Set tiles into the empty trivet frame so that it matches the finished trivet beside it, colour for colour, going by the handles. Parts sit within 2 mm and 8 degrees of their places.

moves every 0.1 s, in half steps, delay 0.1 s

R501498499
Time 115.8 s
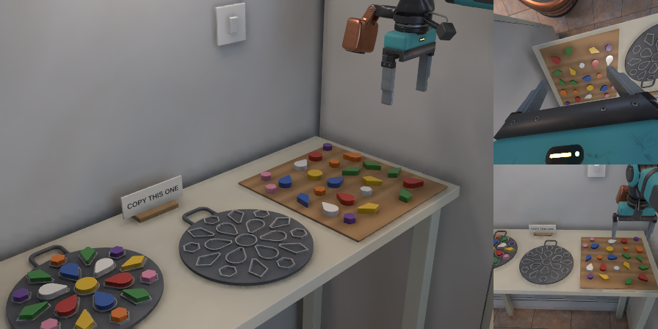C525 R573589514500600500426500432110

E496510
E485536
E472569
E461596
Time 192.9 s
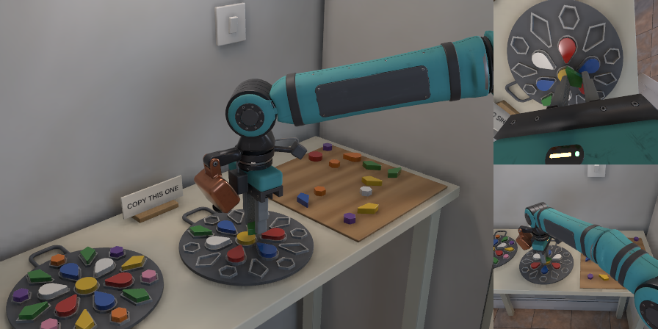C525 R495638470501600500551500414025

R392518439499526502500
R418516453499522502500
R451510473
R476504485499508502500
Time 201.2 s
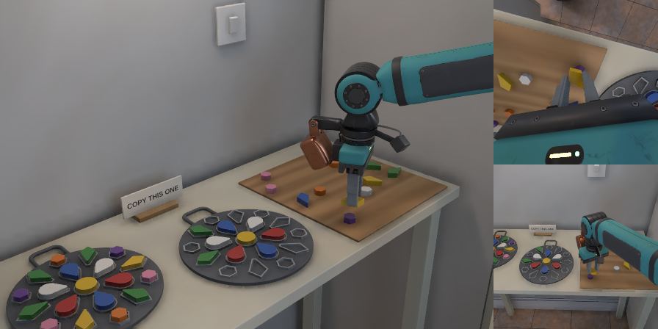C525 R546637494501600501458501409025

R385498395498588501500
R385498395498588501500
R385502394499588501500
R387504395499588502500
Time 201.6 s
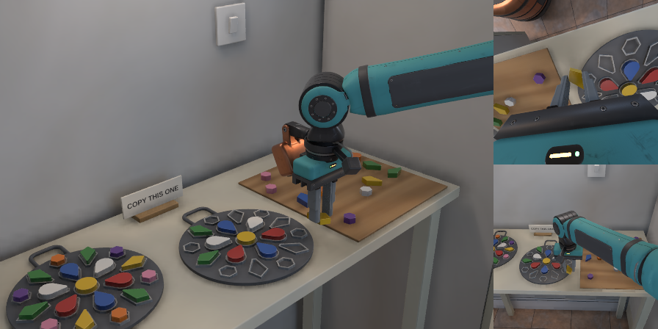C525 R527637477501600501420501440025

R389510397499588502500
R393516403499586502500
R411518419499576502500
R433518439500562502500
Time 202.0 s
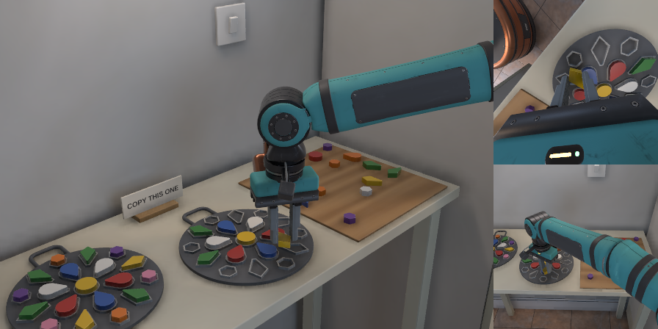C525 R508639460500600501401501485025

R462512462498542502500
R481504481498524502500
hold
R500498498500504500500
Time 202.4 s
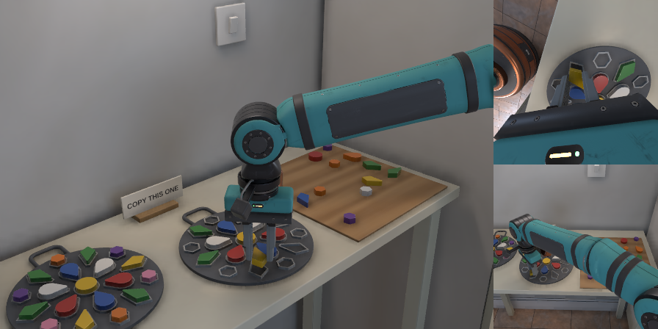C525 R499642452500600500401500513025

hold
hold
hold
hold
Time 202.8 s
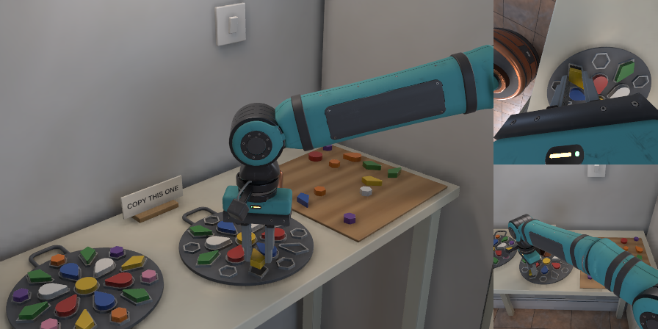C525 R499642452500600500401500515025

R504502499
R502508500
R502514498
R502516500
R502514500
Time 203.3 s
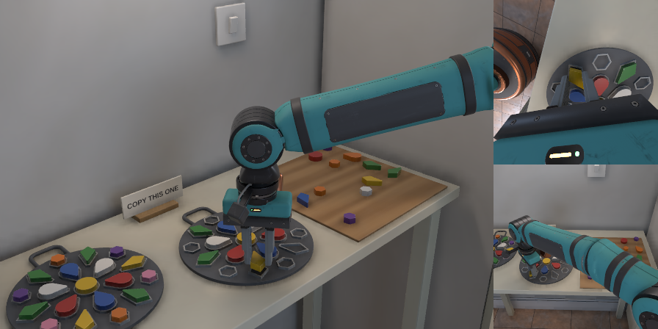C525 R499644452500600500401500515025

R502512500
R502508500
R502506500
R502506498
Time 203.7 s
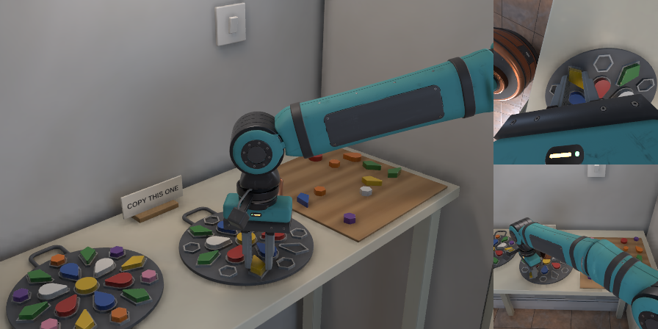C525 R499646452500600500401500515025

hold
hold
R502500500500500500514
R502498500500500500507
hold
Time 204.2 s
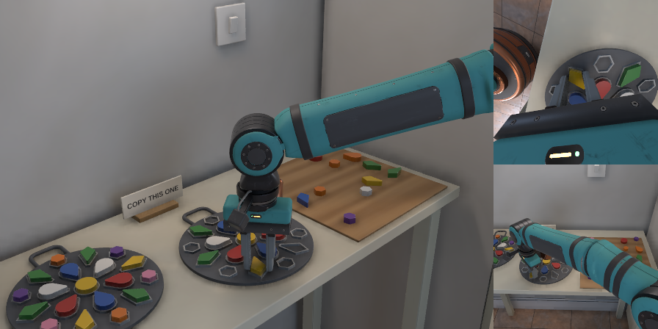C525 R499646452500600500401500515037

hold
hold
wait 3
R504488499
R504478499
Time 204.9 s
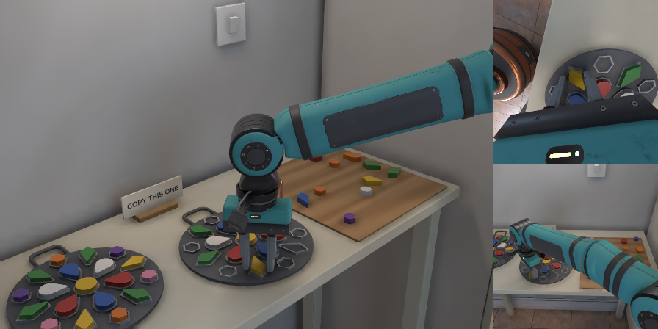C525 R499646452500600500401500515032

R507460505
R512450514500498500500
R528450540500492500500
R546458566500486500503
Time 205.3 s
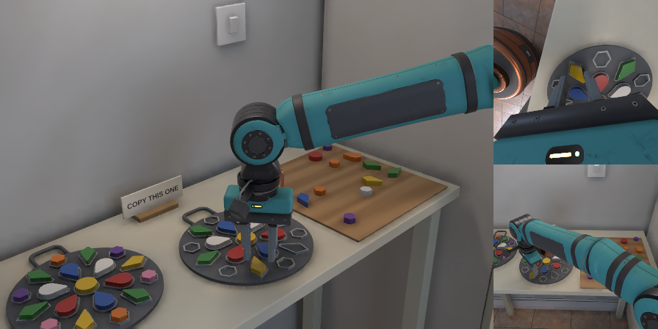C525 R500641453500600500401500515032

R565472592500480500500
R578486612500478500500
R583492621500476500500
R585496625500474500500
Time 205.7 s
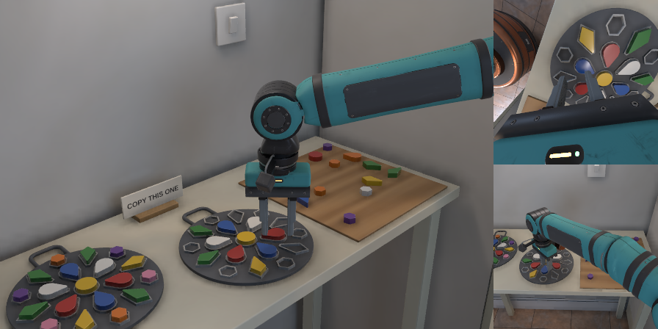C525 R510637468500600500400500504035

R587496626500474500500
R588498625502474500500
R588498627502474500500
R587498626502474500500
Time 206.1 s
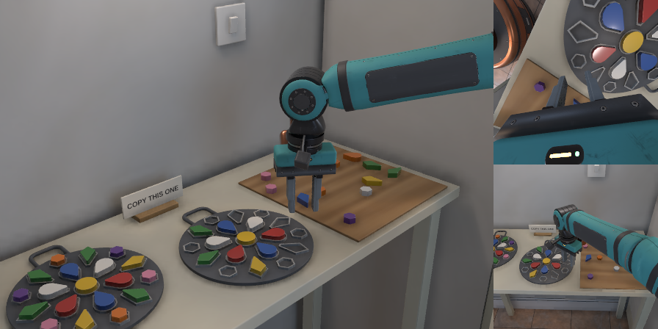C525 R523637488500600499401500490035

R587498628502474500500
R587498628502474500500
R587498627502474500500
R587496628500474498500
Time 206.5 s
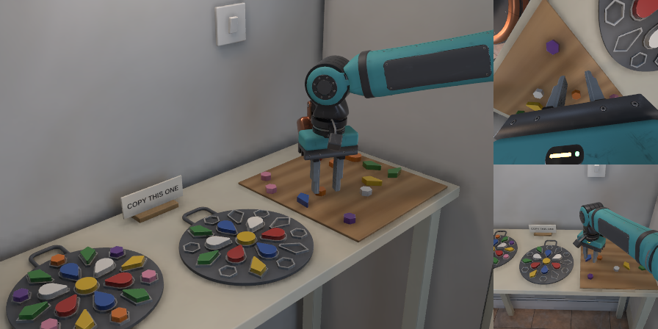C525 R536637509499600500403499475035

R590498626501474498500
R588498626501474498500
R588502627502474501500
R587504627502474501500
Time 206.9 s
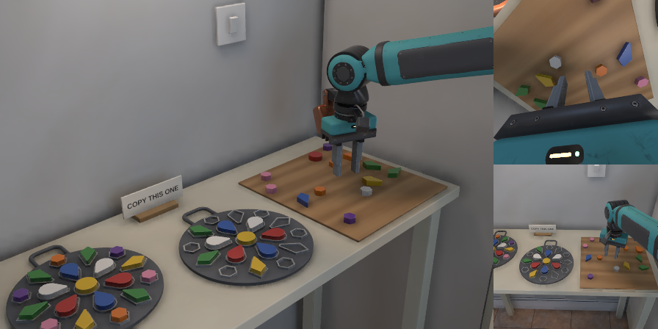C525 R550637529500600499408500461035

R585512625503474499500
R580516619503474499500
R568518602503478499500
R553516577503482499500
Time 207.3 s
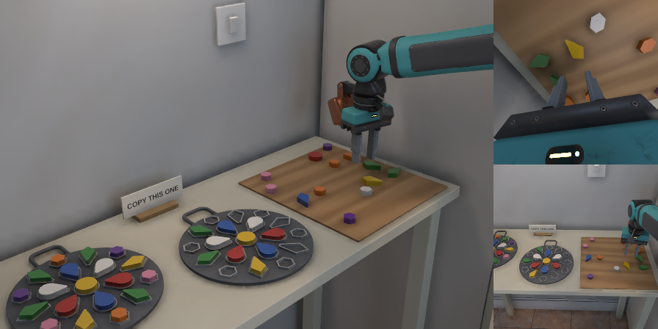C525 R563639549500600499414499449035

R532512546501488498500
R518506524501492498500
R506502509
hold
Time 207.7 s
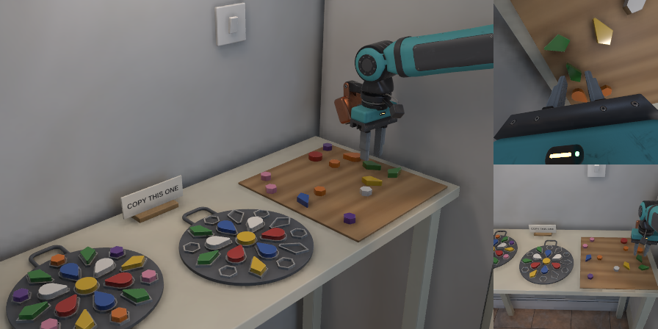C525 R569641557500600500418500443035

hold
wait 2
R501506498
R500514497500498500500
R498524499
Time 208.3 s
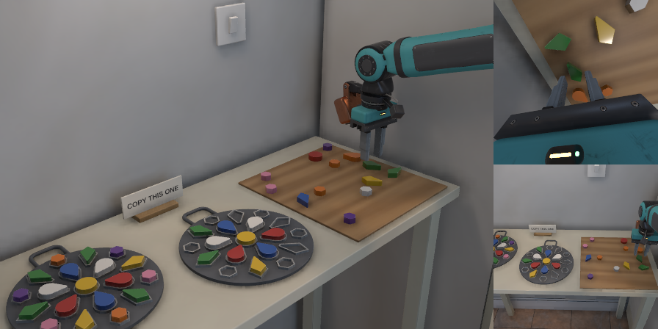C525 R569641557500600500418500442035

R498526499
R500522500
R501516498
hold
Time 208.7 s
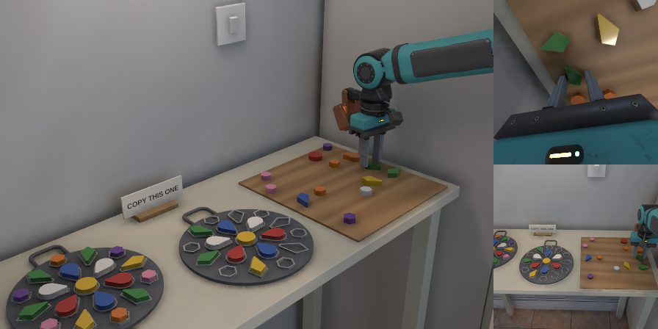C525 R568646557500600500419500442035

R501504498
R501500498
R501498498502500501465
hold
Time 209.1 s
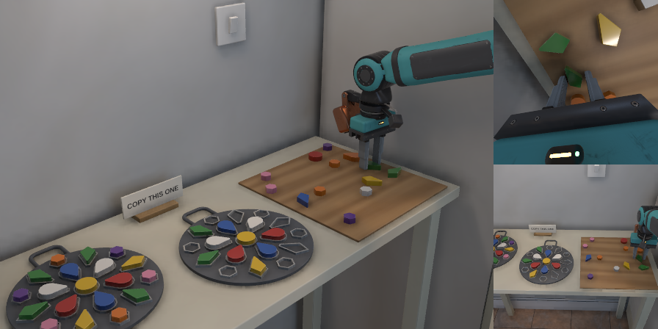C525 R568647557500600500419500442035

hold
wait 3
R501490498
R501478498500498500500
R499462494500494500500
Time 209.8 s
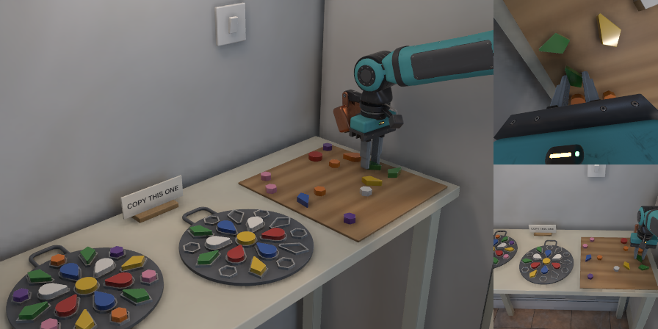C525 R569646557500600501419500442025

R495450486500486500500
R483452465500464500500
R468460443500442500500
R455474420498416499500
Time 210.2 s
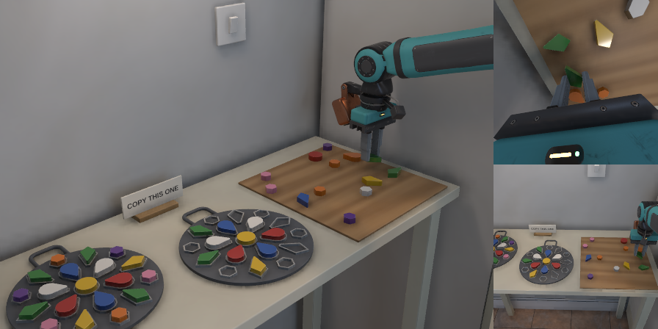C525 R568640555500600501423500436025

R445486405499400499500
R440494397498390501500
R438498392498386501500
R438498393498384501500
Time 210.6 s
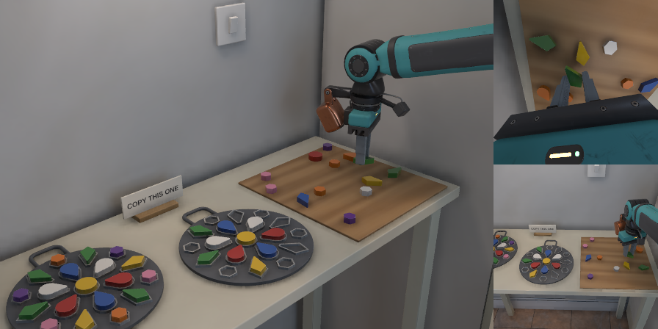C525 R559637542501600501464501407025

R439498392498384500500
R438498392498384500500
R439498392498384500500
R438498390498384499500
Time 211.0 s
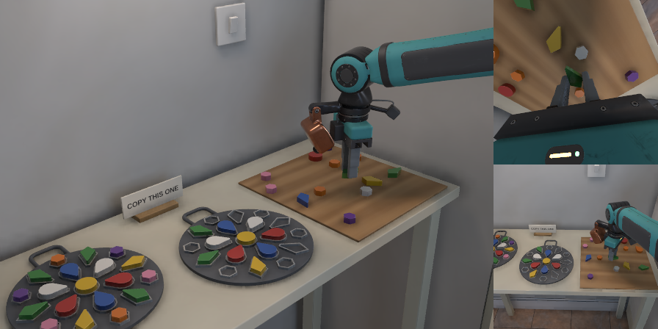C525 R549637524500600501528501404025

R439498391497384501500
R439498392497384500500
R439498393499384501500
R439498393498384501500
